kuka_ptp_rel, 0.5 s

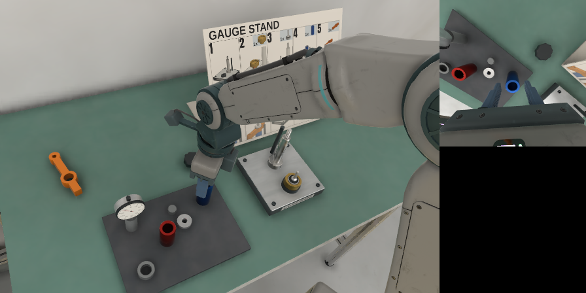R joints 21 19 4 119 -2 43 -33, 463 -128 946, 0 0 -100, 29 -96 0, 50. Torso joints 502. Base. Camera 280 222 1537, 28 -58 -77, -80 -58 15

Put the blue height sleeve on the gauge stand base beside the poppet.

PTP_REL {A1 -0.28, A2 2.05, A3 -0.30, A4 0.93, A5 -0.17, A6 -3.01, A7 0.95}
